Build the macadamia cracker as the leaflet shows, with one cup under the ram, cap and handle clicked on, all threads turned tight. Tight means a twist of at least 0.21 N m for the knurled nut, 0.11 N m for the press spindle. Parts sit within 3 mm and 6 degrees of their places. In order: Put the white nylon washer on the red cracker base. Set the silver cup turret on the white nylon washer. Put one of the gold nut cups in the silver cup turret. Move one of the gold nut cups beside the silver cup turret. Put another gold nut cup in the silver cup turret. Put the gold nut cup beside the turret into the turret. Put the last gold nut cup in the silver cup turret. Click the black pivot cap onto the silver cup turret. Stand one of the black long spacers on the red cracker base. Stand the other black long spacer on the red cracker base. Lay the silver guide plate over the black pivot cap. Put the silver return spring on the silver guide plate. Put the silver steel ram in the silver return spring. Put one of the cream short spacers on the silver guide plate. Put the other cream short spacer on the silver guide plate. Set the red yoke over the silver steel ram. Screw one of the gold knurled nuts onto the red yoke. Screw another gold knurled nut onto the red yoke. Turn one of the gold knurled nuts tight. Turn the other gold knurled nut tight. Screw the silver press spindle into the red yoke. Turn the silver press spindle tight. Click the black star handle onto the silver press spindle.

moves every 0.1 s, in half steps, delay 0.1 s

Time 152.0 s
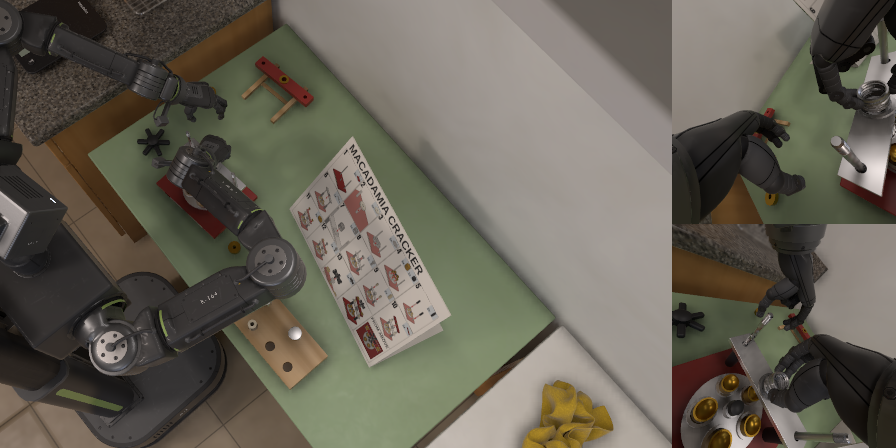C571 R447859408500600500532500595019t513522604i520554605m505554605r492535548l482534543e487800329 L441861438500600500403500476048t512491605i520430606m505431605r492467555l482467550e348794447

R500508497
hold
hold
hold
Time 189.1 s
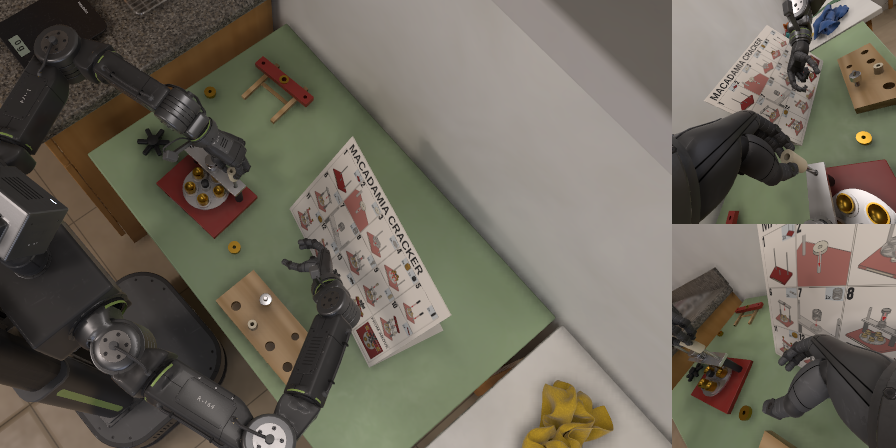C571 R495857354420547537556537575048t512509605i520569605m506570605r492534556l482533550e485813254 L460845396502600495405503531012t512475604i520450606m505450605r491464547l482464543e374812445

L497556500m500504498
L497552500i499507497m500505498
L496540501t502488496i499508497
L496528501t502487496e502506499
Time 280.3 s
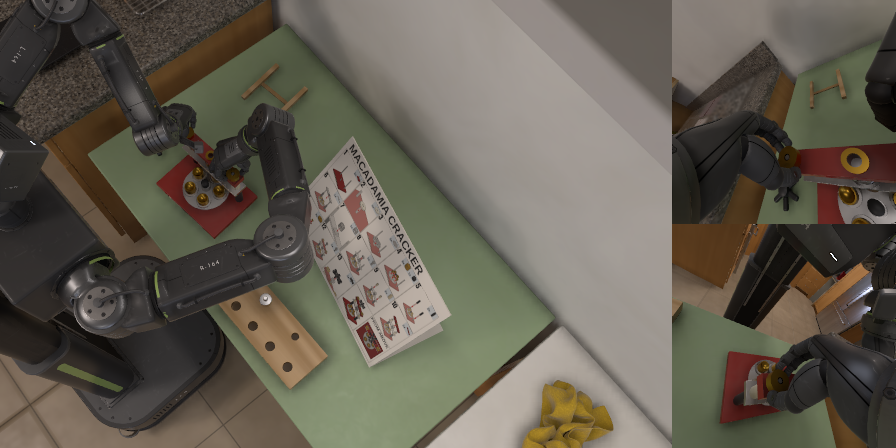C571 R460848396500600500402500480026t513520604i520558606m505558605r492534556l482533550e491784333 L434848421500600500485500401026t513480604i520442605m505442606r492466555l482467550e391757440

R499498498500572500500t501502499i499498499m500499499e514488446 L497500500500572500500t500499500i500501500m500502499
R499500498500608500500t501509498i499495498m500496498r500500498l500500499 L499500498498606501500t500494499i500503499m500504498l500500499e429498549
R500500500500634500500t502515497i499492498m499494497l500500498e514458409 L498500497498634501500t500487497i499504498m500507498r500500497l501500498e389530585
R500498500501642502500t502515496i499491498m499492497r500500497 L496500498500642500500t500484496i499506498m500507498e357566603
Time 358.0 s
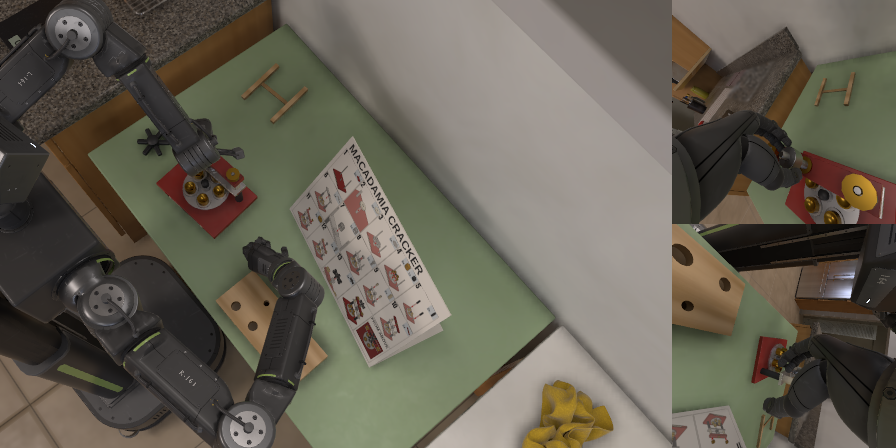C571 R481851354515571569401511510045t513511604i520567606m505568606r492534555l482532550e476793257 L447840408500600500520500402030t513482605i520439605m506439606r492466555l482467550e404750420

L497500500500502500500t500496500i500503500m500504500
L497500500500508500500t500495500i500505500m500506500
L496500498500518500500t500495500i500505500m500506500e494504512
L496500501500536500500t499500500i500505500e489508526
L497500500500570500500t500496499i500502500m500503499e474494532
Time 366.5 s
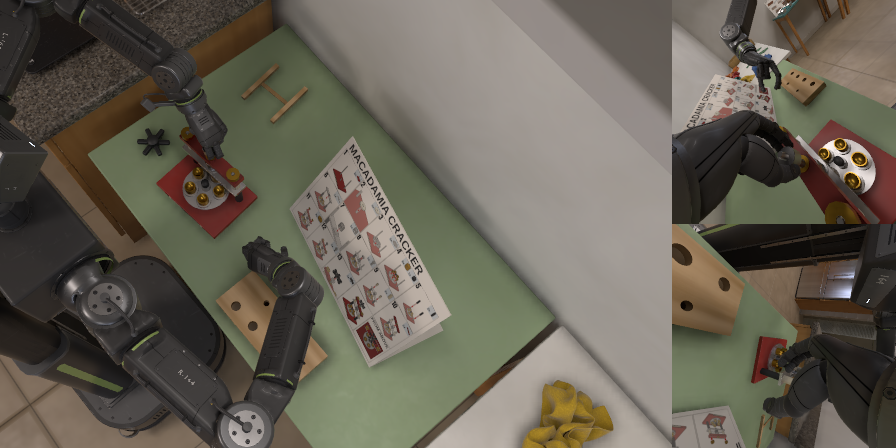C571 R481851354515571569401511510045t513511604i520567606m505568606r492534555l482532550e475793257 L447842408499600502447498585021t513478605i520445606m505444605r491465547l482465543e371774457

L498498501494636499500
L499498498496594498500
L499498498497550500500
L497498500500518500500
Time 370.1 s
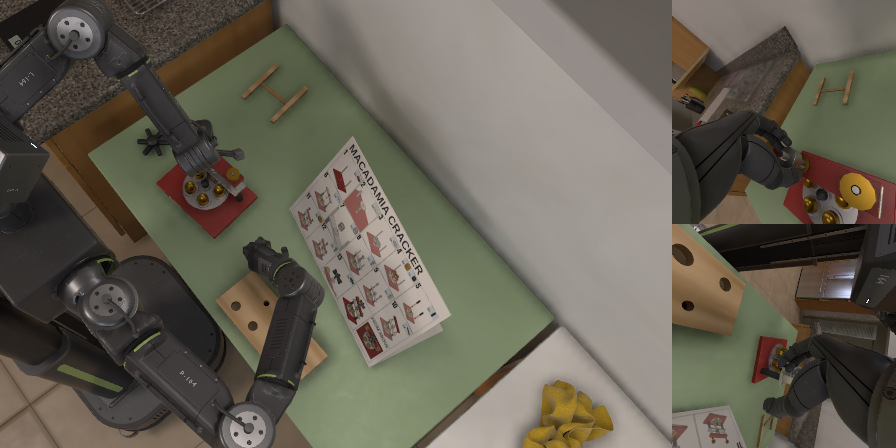C571 R481851354515571569401511510045t513511604i520567606m505568606r492534555l482532550e476793257 L447842408500600500520500402030t513482605i520439606m505439605r492467555l482467550e404751421

hold
hold
L497500500500504500500t500497500i500502500
L497500500500508500500t500493500i500506500m500504501
L496498501500518500500i500506500e497504512
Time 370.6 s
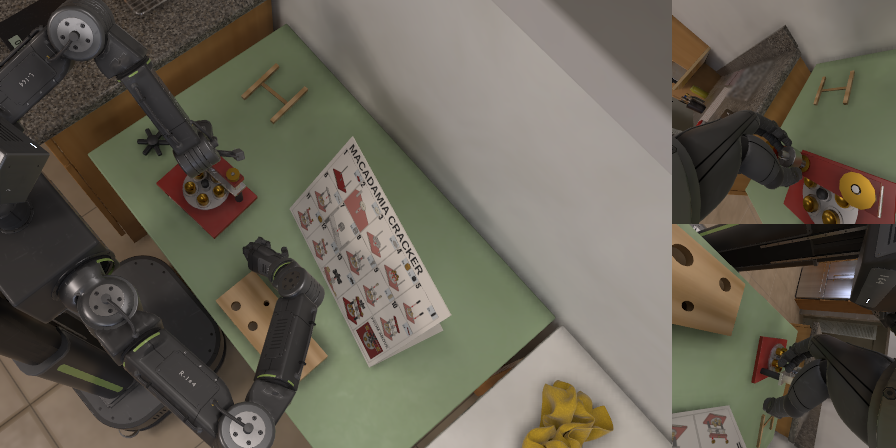C571 R481851354515571569401511510045t513511604i520567606m505568606r492534555l482532550e475793257 L447842408500600500519500402028t513481605i520440606m505440605r492467555l482467550e404752421

L496498501500534500500t500494500i500507500m500505500e489508526
L497500502500572500500t500500499i500501499m500506499e476492531
L498500501500608500500t500493498i500504499m500503499
L497500500500634500500t500486496i499506498m500504498r500499498l500500498e439482559
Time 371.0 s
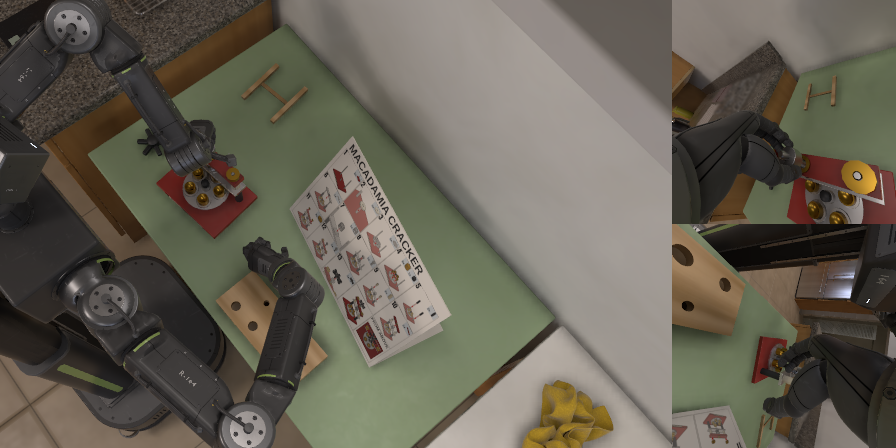C571 R481851354515571569401511510045t513511604i520567606m505568606r492534555l482532550e476793257 L447842409500600500495500400023t513480605i520444606m505444606r492467555l482467550e402752424

L496500498500644500500t500480495i499508498m500505498r500500497l501500498e421514598
L496500498499648498500l501500498e404540621
L496500501499648498500i499508498m500507498r500500498l501500498
L496500501499650498500t501483495m500507497r500500498
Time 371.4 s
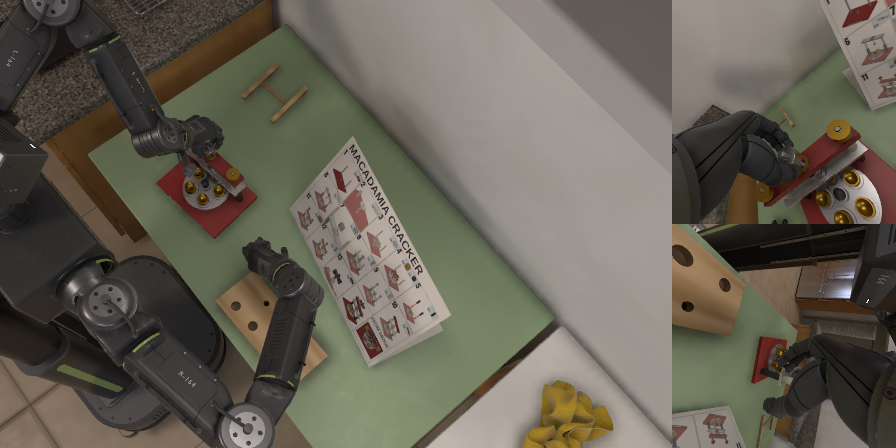C571 R481851354515571569401511510045t513511604i520567606m505568606r492534555l482532550e476793257 L447842408499600500425499434021t513477605i520445606m505444606r492467553l483467548e391752436

L496498501500644497500r500500498l500500498e403534577
L496498501500618497500e425534557
L497498502498586497500r500500498l500500498
L498498501498560497500
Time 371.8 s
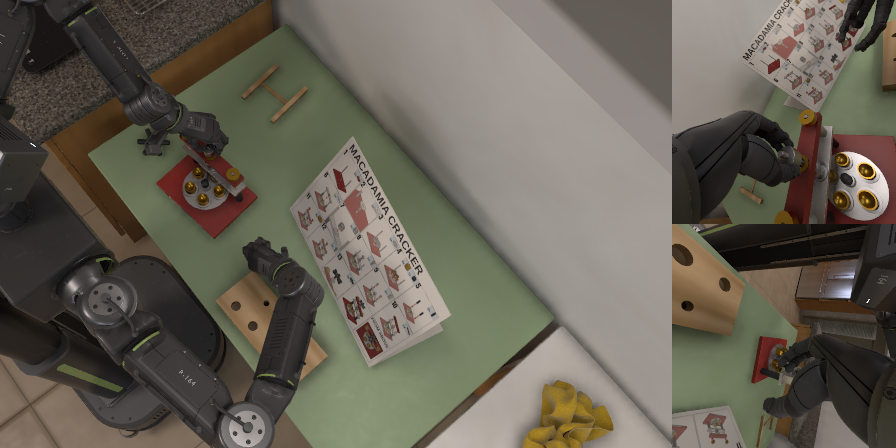C571 R481851354515571569401511510045t513511604i520567606m505568606r492534555l482532550e475793257 L447842408499600501400499504020t513477605i521444606m505443605r492467551l482467546e376757449

L498498501499550498500
L497500500497546500500i498509497r500499498l500499499
L494500499498546501500e525442451
L500498500499548498500e507494492
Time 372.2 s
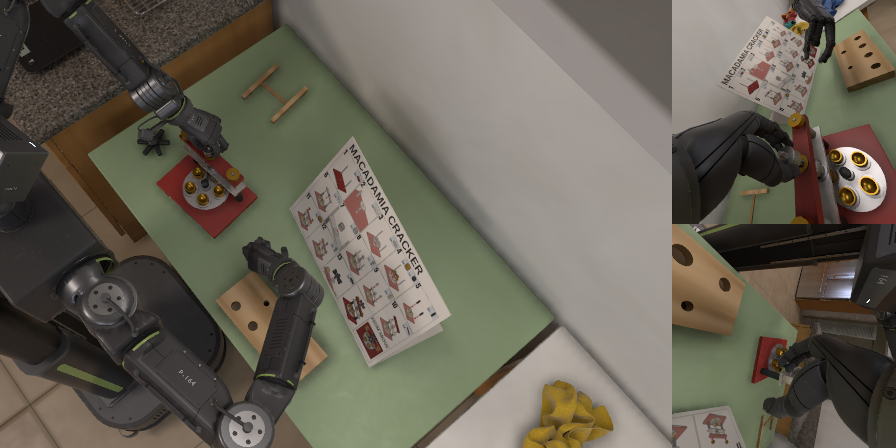C571 R481851354515571569401511510045t513511604i520567606m505568606r492534555l482532550e475793257 L447842408499600500406499533020t513477605i520444606m505443605r492466549l482467544e374755449

L503498500500558497500
L501498502500570497500
L497498502500582500500t502482494i499507498m500506498r499499499l500499499
L497498502498600501500
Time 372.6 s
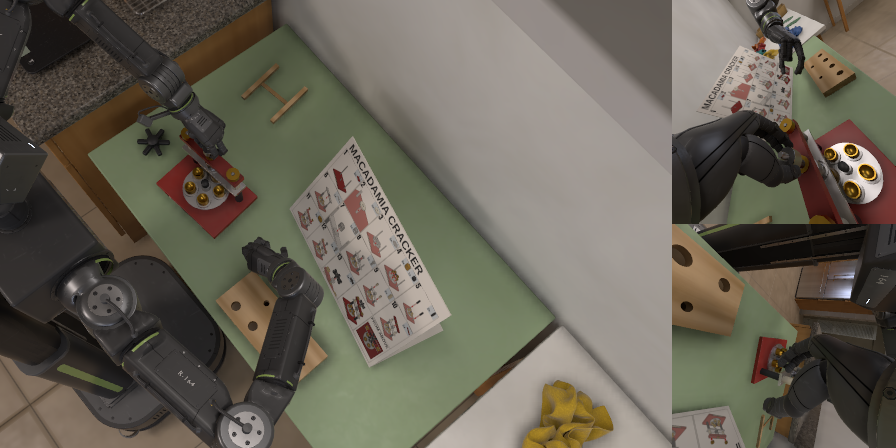C571 R481850354515571569401511510045t513511604i520567606m505568606r492534555l482532550e475793257 L447842408500600501421499562021t513478605i520445605m505445605r492466548l482466544e373760452

L498498501498622501500e531620517
L497498500497638500500
L497498500494644499500e582568473
L496498498494612499500t498483495i498509498r500499500
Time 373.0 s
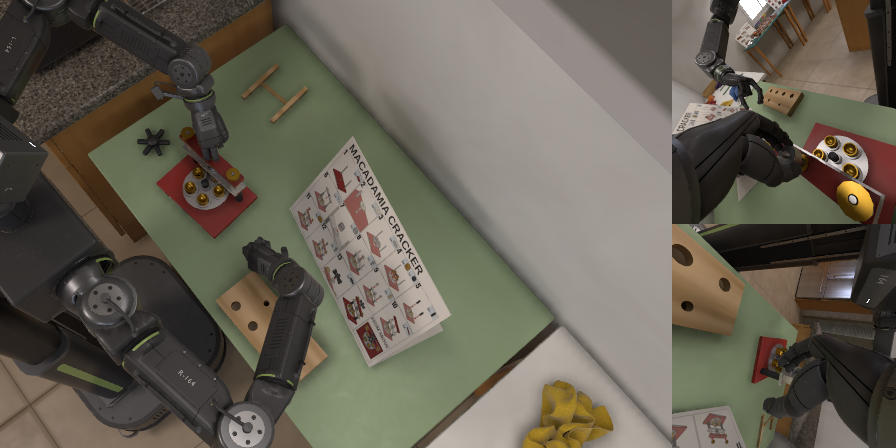C571 R481851354515571569401511510045t513511604i520567606m505568606r492534555l482532550e475793257 L447842409500600502476498597020t515477604i520444605m505444605r491465547l482465543e375780457

L496498498497568500500
hold
hold
L497498500
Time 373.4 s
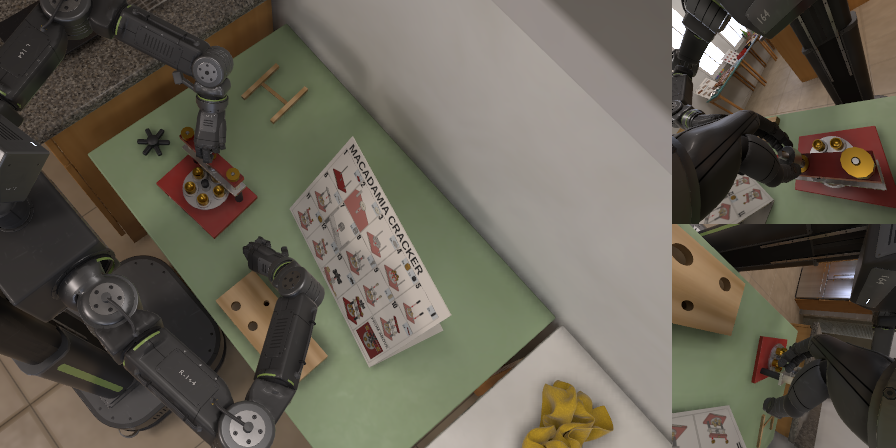C571 R481851354515571569401511510045t513511604i520567606m505568606r492534555l482532550e475793257 L447842408500600499515501599021t514478605i520444606m505444605r491464547l482465543e384785454

hold
L497498500501494502500t499489498i500505499m500504499
L497498500501478502500t500498500i500501500m500501500
L497498500501452502500t500501500i500499500m500499500
L498498501501414502500t500501500i499498500m500498500e439474526
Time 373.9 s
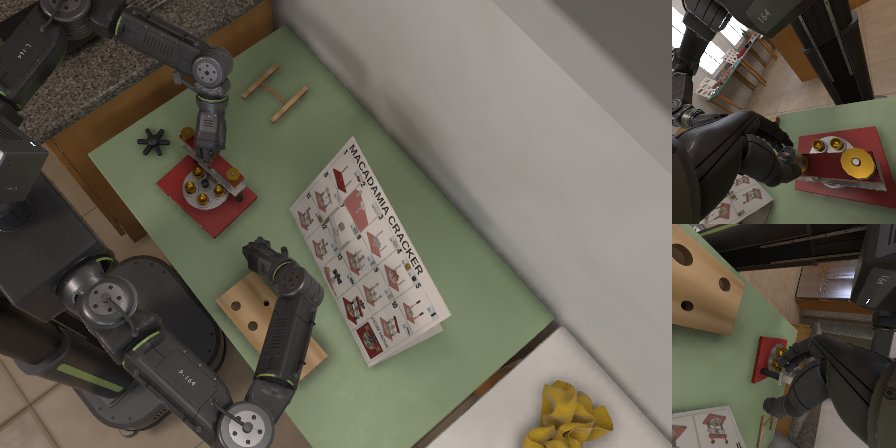C571 R481851354515571569401511510045t513511604i520567606m505568606r492534555l482532550e475793257 L447842408500600500512500599022t514479605i520444606m505444605r491464547l482465543e384785454

L497500500500382500500t500501500i499498500m500498500
L497500502502360499500t501502500i500497500m500497500e429418516
L494498499499366498500t501503500i500497500
L496494498498396497500e479386479
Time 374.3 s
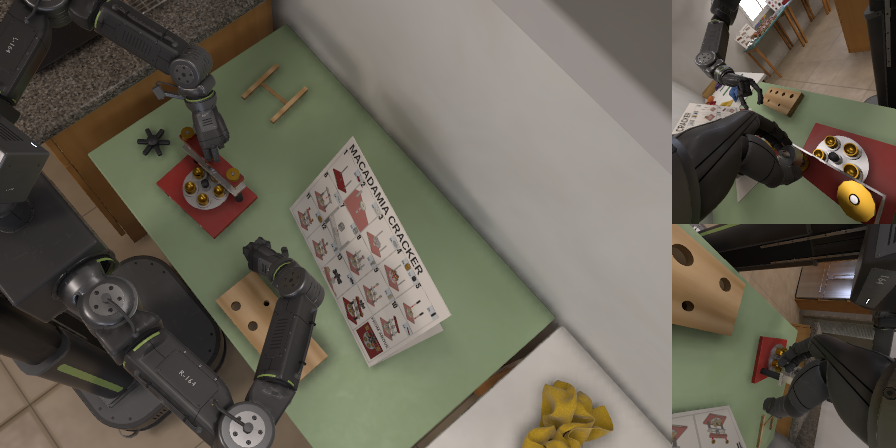C571 R481851354515571569401511510045t513511604i520567606m505568606r492534555l482532550e475793257 L447843409499600502457498590027t514481605i519441606m505441606r491464547l482465543e374779457

L496494495496428495500t500501500i500498500m500499500r500500501l500500501e504390462
L498496497498448497500t499500500i500499500l500501503
L497498500499456498500r500502505l500501502e539382423
L494498502500458500500r500501503l501501504e537400424
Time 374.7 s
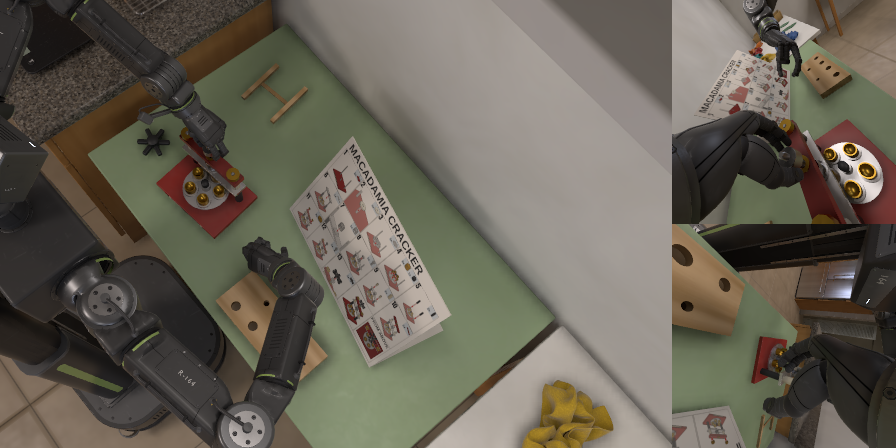C571 R481851354515571569401511510045t513511604i520567606m505568606r492534555l482532550e475793257 L447842408500600500418500558031t514483605i520438606m505440605r491464548l482466544e373761453

L493498500500458503500i500501500l500500503
L492500496500450503500r500500502e491520517
L494502499500418503500l500500501e484574552
L501498504502384499500l501500501
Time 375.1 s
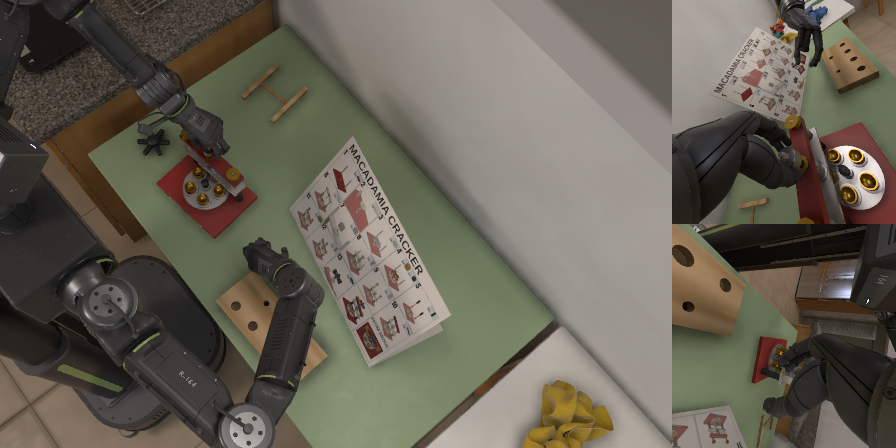C571 R481851354515571569401511510045t513511604i520567606m505568606r492534555l482532550e475793257 L447843408498600500407499537031t513483605i520439606m505439605r491466552l481466548e376750445

L502494506502360496500r500500502e538562514
L504492502502352493500t499499499i500500499l500500501e575530476
L500494497504350495500r500500502e602490435
L499498496503350498500e613460401
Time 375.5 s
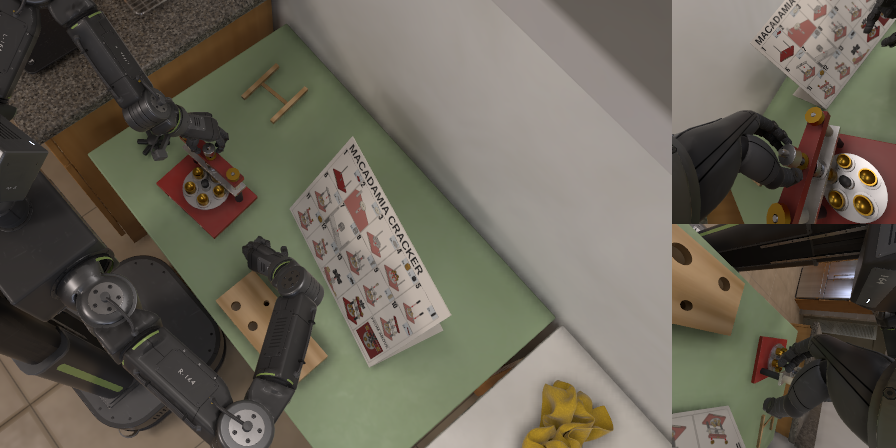C571 R481851354515571569401511510045t513511604i520567606m505568606r492534555l482532550e475793257 L447843409498600499405498470030t513482605i520440606m505439606r491466554l482466549e379761450

L497498500503350500500e612436367
L496498501503350500500e598438358
L496496501503350500500
L496496498503362500500e564492409
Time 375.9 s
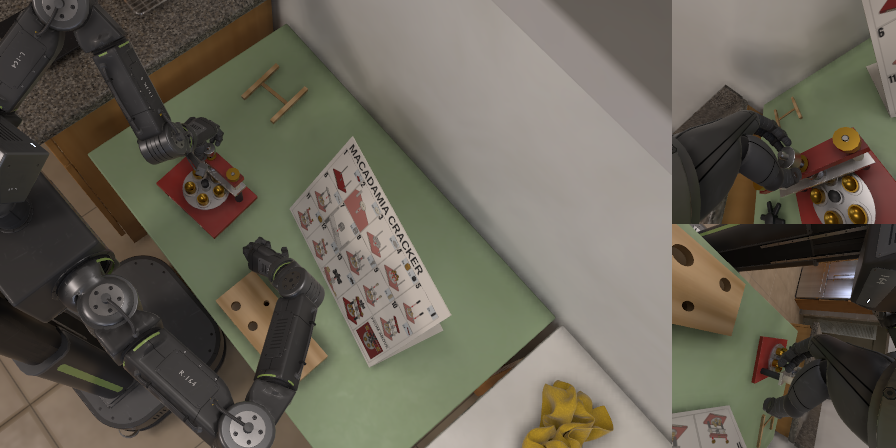C571 R481851354515571569401511510045t513511604i520567606m505568606r492534555l482532550e476793257 L447843408500600498459499409030t513482604i520439605m505439605r491466555l482466549e396753433

L496498498501404502500
hold
hold
hold
